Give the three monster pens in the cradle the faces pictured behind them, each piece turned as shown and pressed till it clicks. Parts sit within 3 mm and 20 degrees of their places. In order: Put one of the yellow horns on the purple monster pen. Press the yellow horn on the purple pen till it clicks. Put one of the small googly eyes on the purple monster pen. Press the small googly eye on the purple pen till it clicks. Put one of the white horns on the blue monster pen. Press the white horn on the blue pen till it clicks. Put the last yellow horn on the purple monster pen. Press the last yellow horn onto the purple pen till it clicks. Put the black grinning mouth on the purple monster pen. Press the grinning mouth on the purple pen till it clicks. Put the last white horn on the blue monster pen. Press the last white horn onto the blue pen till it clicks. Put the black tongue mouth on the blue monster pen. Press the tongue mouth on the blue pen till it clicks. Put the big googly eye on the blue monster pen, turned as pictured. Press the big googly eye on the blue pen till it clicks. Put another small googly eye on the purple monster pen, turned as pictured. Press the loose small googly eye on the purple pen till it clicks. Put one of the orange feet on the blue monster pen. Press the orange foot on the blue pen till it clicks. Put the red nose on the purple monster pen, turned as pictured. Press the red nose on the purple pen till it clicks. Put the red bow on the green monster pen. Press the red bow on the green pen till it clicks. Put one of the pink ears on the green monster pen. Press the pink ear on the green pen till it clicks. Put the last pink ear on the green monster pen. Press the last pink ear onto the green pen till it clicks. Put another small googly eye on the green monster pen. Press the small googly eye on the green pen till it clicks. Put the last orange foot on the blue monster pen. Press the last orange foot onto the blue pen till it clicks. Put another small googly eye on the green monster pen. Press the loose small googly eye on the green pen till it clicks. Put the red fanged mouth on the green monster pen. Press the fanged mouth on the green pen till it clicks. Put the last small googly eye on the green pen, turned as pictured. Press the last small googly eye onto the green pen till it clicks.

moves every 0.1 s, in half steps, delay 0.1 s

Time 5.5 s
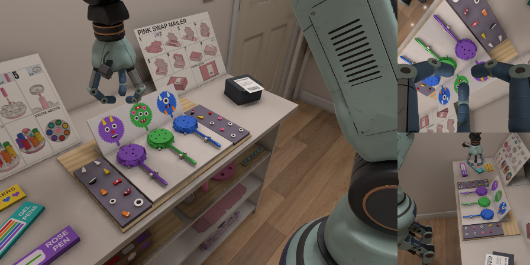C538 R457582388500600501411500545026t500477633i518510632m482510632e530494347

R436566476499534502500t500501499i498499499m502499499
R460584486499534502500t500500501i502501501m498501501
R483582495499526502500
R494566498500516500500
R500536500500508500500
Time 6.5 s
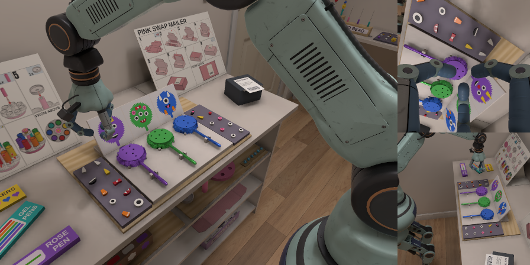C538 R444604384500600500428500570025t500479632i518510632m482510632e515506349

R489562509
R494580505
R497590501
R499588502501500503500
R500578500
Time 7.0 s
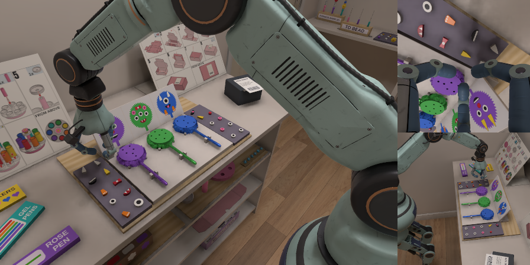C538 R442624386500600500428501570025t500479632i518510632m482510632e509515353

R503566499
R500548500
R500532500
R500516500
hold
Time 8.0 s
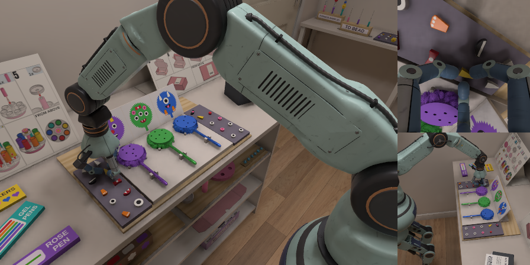C538 R442641386500600500428500570018t500484632i515509632m485509632e504525356

R500508500500498500500t500504500i496498500m504498500
Rt500504500i496498500m504498500
R500500500t500502500i496498500m504498500
Rt500499500i501500500m502499500
Rt500502499i497498498m502499498
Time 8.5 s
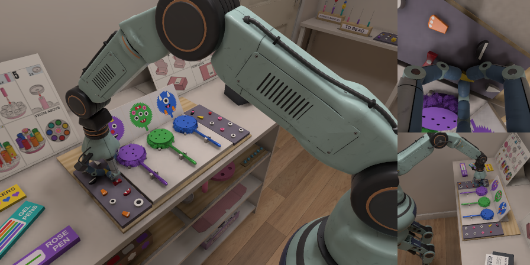C538 R442642386500600500428500569010t500487633i511507633m489506633e503526356

Rt500504497i495497496m505497496
Rm504497496
hold
R500498500
R500488500
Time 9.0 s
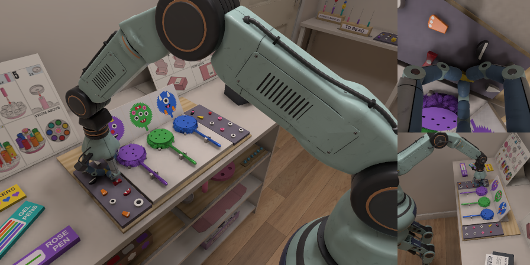C538 R442642386500600500428500569008t500488632i511506632m490506632e503526356

R500474500
R501454503
R505442510
R516446536
R527458563
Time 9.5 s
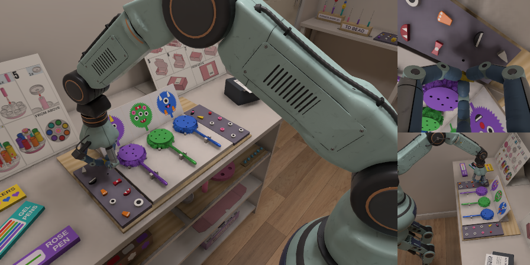C538 R442632387500600500428499569008t500488632i511506632m490506632e506521355

R530478572
R529500561
R519512541
R509514524
R503510509
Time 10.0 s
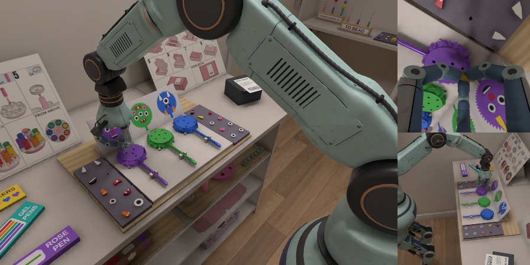C538 R449629403500600500428500569008t500488632i511506632m489506632e510521362

hold
hold
hold
R501508498
R501516498
R500516500
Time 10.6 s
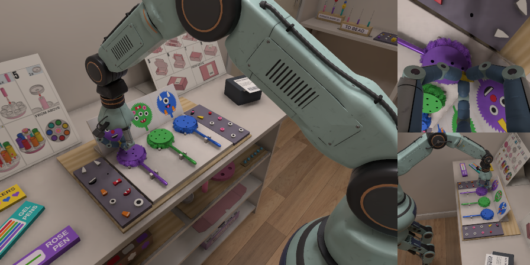C538 R449632403500600500428500569008t500488632i511506632m489506632e510522363

R501512503
R501510503
R500508500
R498504499
hold
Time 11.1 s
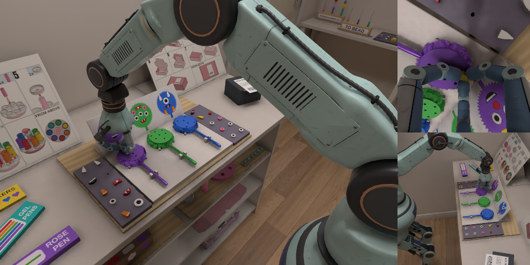C538 R449634403500600500428500569008t500488632i511506632m489506632e509523363

R500500500
Rt500502499i495497496m505498497
Ri496498497m504498498
Rt500501500i499499499m501499499
Rt500499500i501501500m499501500
Rt500497500i503502500m497502500
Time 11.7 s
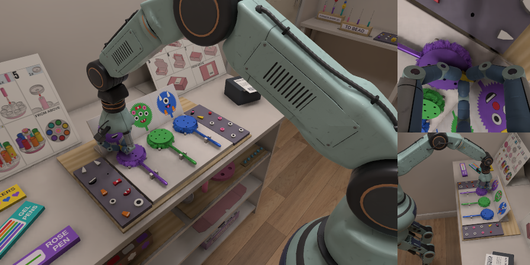C538 R449634403500600500428500569010t500487632i512507632m489506632e509523363

Rt500496500m497502500
Ri502501500
Rm498501500
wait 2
R500492500
R500486500
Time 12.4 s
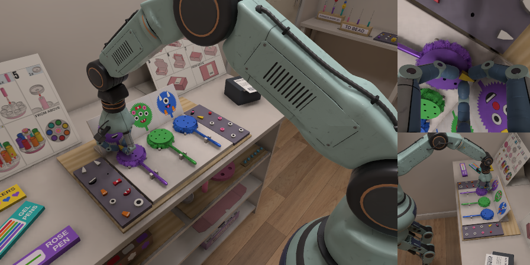C538 R449634403500600500428500569017t500484632i514508632m486508632e509523363

R500490500t500499500
hold
hold
hold
Rt500505500i496498500m504498500
hold
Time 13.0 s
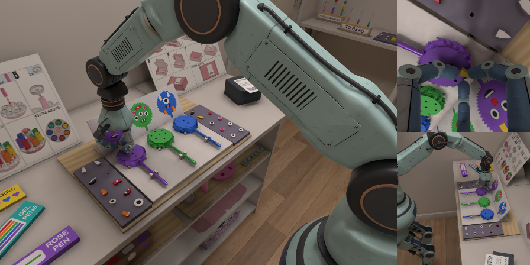C538 R449632403500600500428500569016t500484632i514508632m486508632e510522363

Rt500505500i496498500m504498500
Rt500504500i496497500m504498500
Rt500504500i496497500m504498500
Rt500504500i496497500m504497500
Rt500504500i495498500m504497500
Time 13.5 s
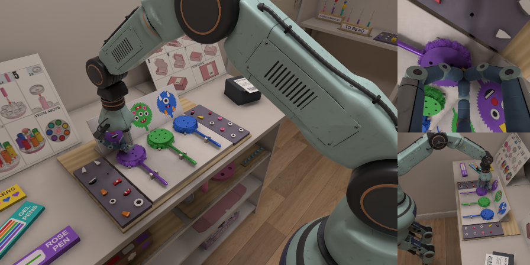C538 R449632403500600500428500569002t500491632i508504633m492505633e510522363

Rt500505500i496498500m504497500
Rt500501499i498499498m502499498
Rt500503498i496497497m504498497
Rt500510493i487492489m513493489
Rt500517487i479488479m521488480
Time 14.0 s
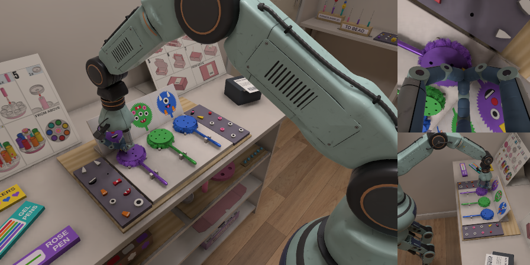C538 R449632403500600500428500569000t500493633i506504633m494504633e510522363

Rt500520483i475485473m524486474
hold
R500504500m523487475
R502508501
R502512501
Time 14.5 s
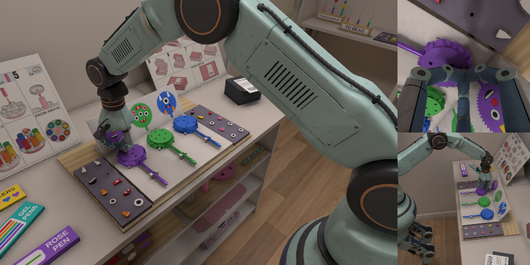C538 R449633403500600500428500569000t500494632i505503632m494503632e510522363

R500516500
R500522500
R502526501499500497500
R502526501i477486475
Rt500518485
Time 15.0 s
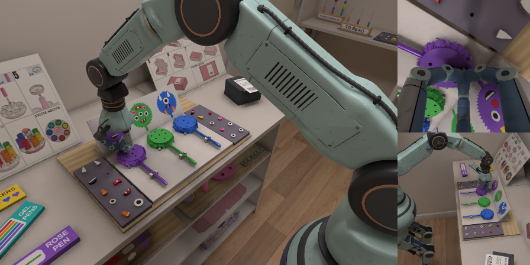C538 R449633403500600500428500569000t500494632i505503632m494503631e509523363

hold
R502526501
hold
R501512498t500515487i479487479m521488479
R502486494t500503494i492495490m508496490
R503472470500502500500t500488501i508504499m492505499
R504472432502504501500t500484501i515508501m486509501
R506484401500506500500
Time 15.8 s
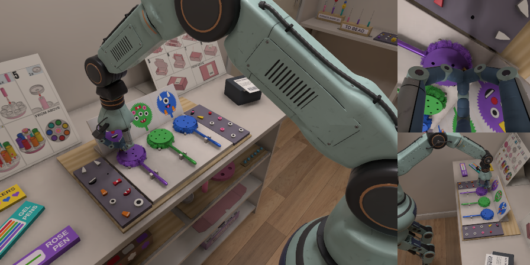C538 R450629399500600500428500570003t500489631i508504630m492504629e511517359

R504494392500506500500
R505500390500506500500
R506504393498506499500i501501500
R507516404498504499500
R505532422498504499500
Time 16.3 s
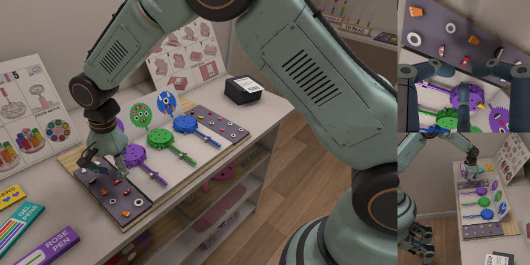C538 R451629370500600500432500574029t500478633i520511633m480511633e511509346

R503540449498504499500
R501538475
R500528492500502500500
hold
hold
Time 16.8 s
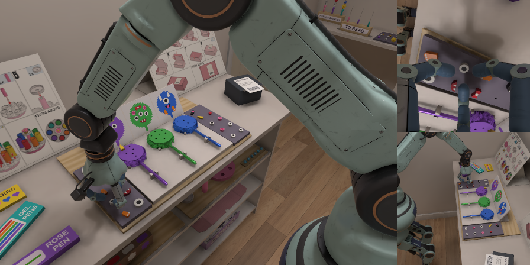C538 R452637360500600500434500575029t500478633i519511633m480511633e508511344

hold
R500514500t500505500i496498500m504498500
R499526497
R499524497t500505500i496498500m504498500
R498514499t500504500i496497500m504497500
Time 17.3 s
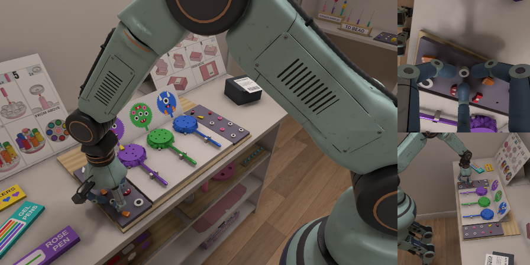C538 R452640360500600500434500575023t500481633i517510633m483510633e507513344

R500508500t500504500i496497500m504497500
Ri496497500m504497500
Rt500504500i496498500m505498500
Rt500500499i499500499m501500499
Rt500502498i497499497m504498497
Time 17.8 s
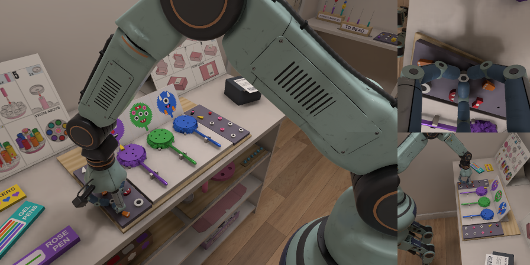C538 R451642360500600500434500575013t500486633i513507633m487507633e506514344

Rt500504496i494497495m506496495
Rt500505497i493496495m507496495
hold
R500494500i494497497
R500482500
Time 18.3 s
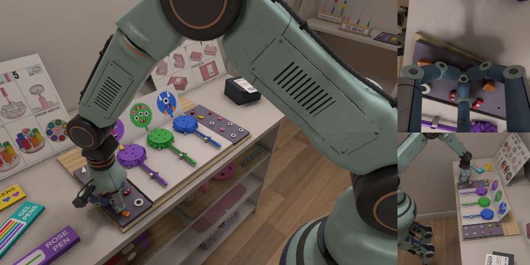C538 R452643360500600500434500575011t500486632i512506631m488507632e506514344

R499466502
R501450504500502500500
R501442523500504500500
R502446553500504500500
R503464578498504499500
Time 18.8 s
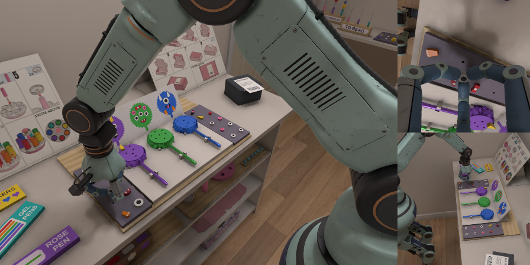C538 R452632362500600500435500576011t500486632i512506632m488507632e510509344

R502484595500506500500
R503498599501506498500
R503500599500506500500
R504502587500506500500
R504506575
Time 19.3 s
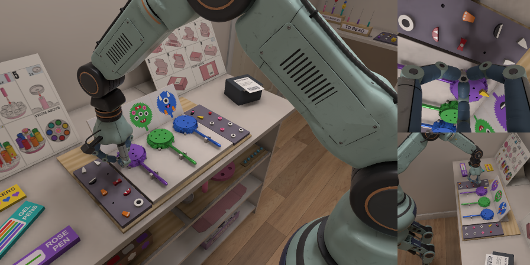C538 R452627387500600499439501579011t500486632i512506632m488507632e513512354

R502512555502502501500
R501516532502502501500
R500512515
hold
R500502500
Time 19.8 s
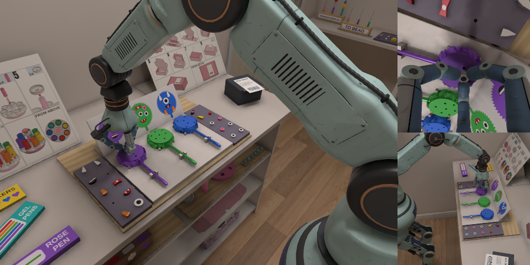C538 R453630399500600500441500581011t500486632i512506632m488507632e512517361

hold
hold
hold
R501508498
R501516498
R500518500
